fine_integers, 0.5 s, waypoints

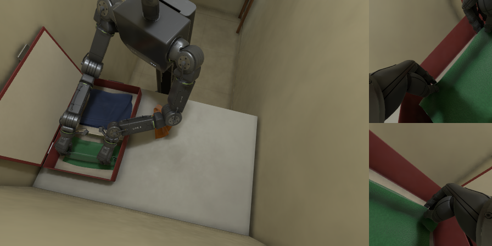R 679 -98 69, 28 5 -96, 94 17 28, 3, tips 10 27 105, 18 42 106, 3 43 107, -11 39 102, -24 40 92. L 600 75 68, 28 5 -96, -95 -17 -28, 1, tips 16 -30 105, 18 -45 106, 3 -42 105, -11 -38 102, -23 -40 92. Base. Camera 545 434 1097, -34 -12 -93, -57 82 10
67914,-9837,6877,18784,22566,3226,303,1028,2714,10485,1839,4212,10552,318,4341,10731,-1066,3855,10225,-2351,3970,9209,59994,7458,6819,-22321,18720,-2699,112,1579,-2972,10532,1815,-4509,10638,320,-4178,10540,-1091,-3806,10189,-2345,-4011,9170,0,0,0

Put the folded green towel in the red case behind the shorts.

69377,-9286,4171,19214,22891,2474,0,1808,6558,8377,1400,1972,9305,453,2848,9876,-1062,3837,10217,-2343,3967,9209,61391,8033,4154,-22760,19102,-2065,26,1758,-6813,8296,1508,-2148,9391,431,-3038,9964,-1042,-3862,10174,-2342,-4007,9169,-10,20,-3
